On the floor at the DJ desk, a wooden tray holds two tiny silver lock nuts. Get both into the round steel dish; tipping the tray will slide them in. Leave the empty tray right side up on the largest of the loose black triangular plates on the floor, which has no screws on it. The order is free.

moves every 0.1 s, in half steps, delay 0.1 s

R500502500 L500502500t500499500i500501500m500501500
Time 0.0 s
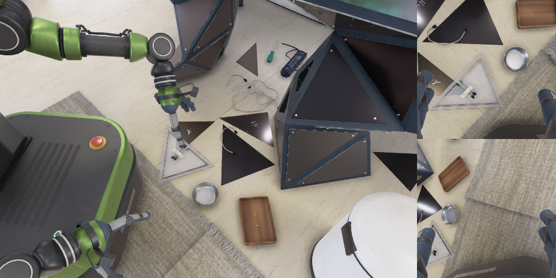C554 R454665292553583514466536413126t500425646i512574647m488574647e353574293 L480665384529595491487495401126t500575645i512426647m488426647e390581386

R504500500 L506502497t500491500i500509500m500509500
R510496501502498498500 L511500493t500488500i500512500m500512500
R522488502504496496500 L529498483500498500500t500489500i500511500m500511500
R536480503505492493500 L545496471498496500500t500489500i500511500m500511500
R555468505505488491500 L568494457498494500500t500489500i500511500m500511500
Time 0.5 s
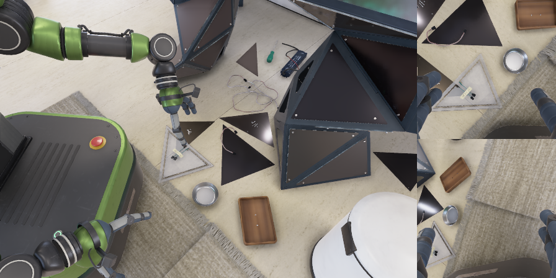C554 R456663292554583515468537413126t500425646i512574647m488574647e355574292 L483665382529595491487495401107t500563646i512438647m488438647e392581387

R573456505507484489500 L587490443496492502500t500489500i500511500m500511500
R581446508509482487500 L602486434496492502500t500489500i500511500m500511500
R581436510511480485500 L607484427496492500500t500489500i500511500m500511500
R572426513513480485500 L607484423496492500500t500489500i500511500m500511500
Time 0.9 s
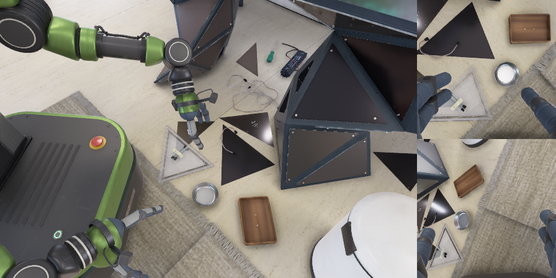C554 R468655293558578524478543412126t500425646i512574647m488574647e363577289 L498663373528596491492493401081t500550646i512452647m488452647e405581389

R560416514512480483500 L607482423496490500500t500497500i500503500m500503500
R546408518510482481500 L607480423496490500500t500484498i500512499m500512499
R534404519510482481500 L605478422496490500500t500498500i500502500m500502500
R522400522510482481500 L595478426496492500500t500484497i500513498m500513498
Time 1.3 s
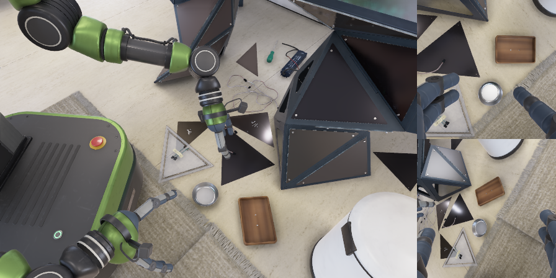C554 R479639296562569536494550414126t500425646i512574647m488574647e367579287 L518659358528596491498491400056t500536645i512463646m488463646e422579387

R514398523510484481500 L582480436498492500500t500503500i500499500m500499500
R508398523508484481500 L562484452498494500500
R504396522508484481500 L541488468
R502396522508484481500 L522494482
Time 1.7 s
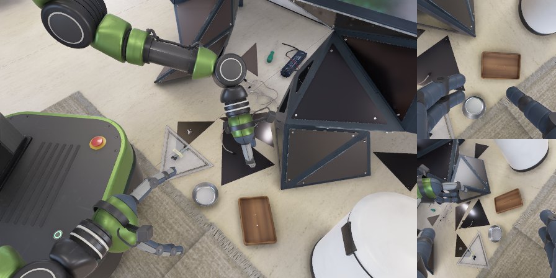C554 R481623300565562544506554416126t500425646i512574647m488574647e366578287 L529657349528596491502490400056t500537645i512464646m488464646e434576384

R500396522508486481500 L511496491
R500396522508486481500 L504500498
R498396522508486481500
R496404520508486481500
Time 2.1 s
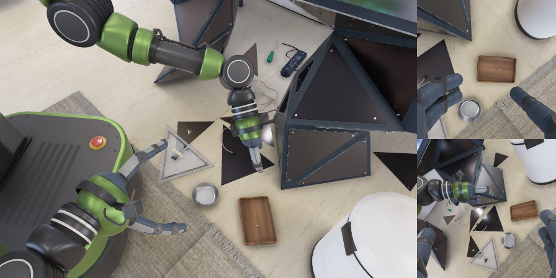C554 R481605304567553552519556419126t500425646i512574647m488574647e366578287 L531656347528596491502490401059t500538645i512462646m488462646e436575384

R496418518506488483500
R497440512505492487500
R497458508503494492500
R499476506504496496500
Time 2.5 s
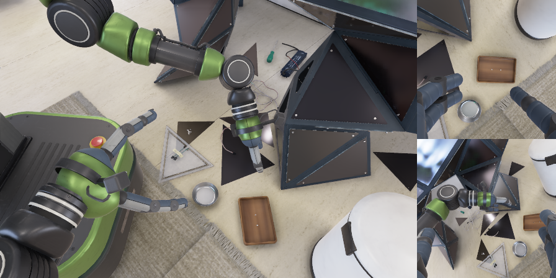C554 R481591307568545558529556423126t500425646i512574647m488574647e366578287 L531656348528596491502490401059t500538645i512462646m488462646e436575384

hold
hold
hold
hold
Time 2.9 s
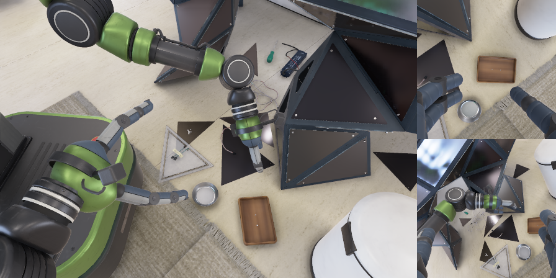C554 R481589307568543560531557424126t500425646i512574647m488574647e366578287 L531656348528596491502490401059t500538645i512462646m488462646e436575384

hold
hold
R498504498 L500502500500498500500
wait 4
R498508502e500506500 L500506500e498506500
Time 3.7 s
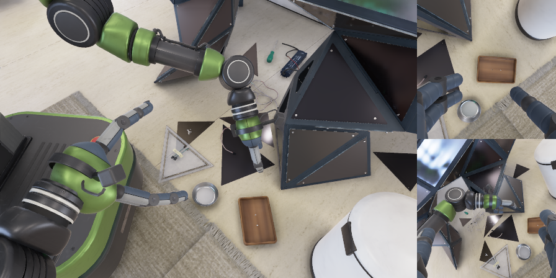C554 R481589307568543560531557424126t500425646i512574647m488574647e366578287 L531656348528596491503490401059t500538645i512462646m488462646e435575384

R498518502e500516500 L500518500e498518500
R498532500e500530500 L500530500e498530500
R500544500e502542500 L500544500e500542500
R500554500e502550500 L500556500e502548500
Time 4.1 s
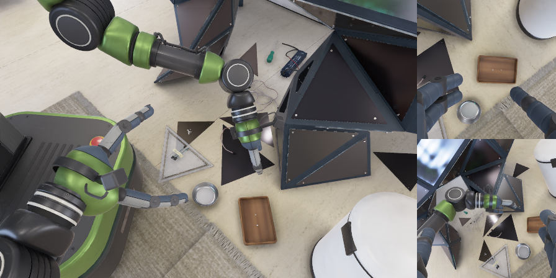C554 R480595307568543560531557424126t500425646i512574647m488574647e366582287 L531661348528596491503490401059t500538645i512462646m488462646e436579384

R500562500e502552500 L500564500e504552500
R500564500e500554500 L500564500e504552500
R500560500e500554500 L500558500e502552500
R498552500e500552500 L500552500e498554500
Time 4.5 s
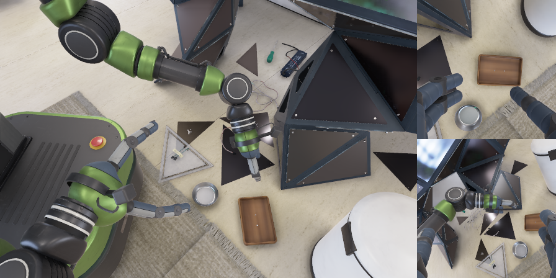C554 R481604307568543560531557424126t500425646i512574647m488574647e366591287 L531671348528596491503490401059t500538645i512462646m488462646e436588383

R498552500e500552500 L500552500e498554500
R498554500e500552500 L500554500e498554500
R500554500e500554500 L500554500e498554500
R500554500e500554500 L500554500e498554500
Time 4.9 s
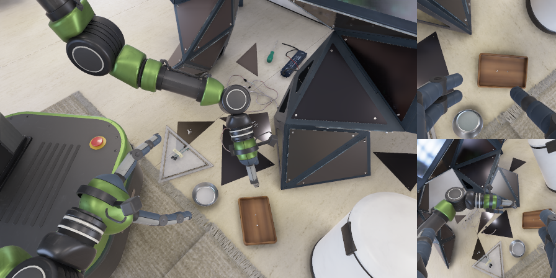C554 R480614307568543560531557424126t500425646i512574647m488574647e366600287 L531680348528596491503490401059t500538645i512462646m488462646e436597383

R500554500e500554500 L500554500e498554500
R500552500e500554500 L500554500e498554500
R500554500e500554500 L500554500e498554500
R498554500e500554500 L500552500e498554500
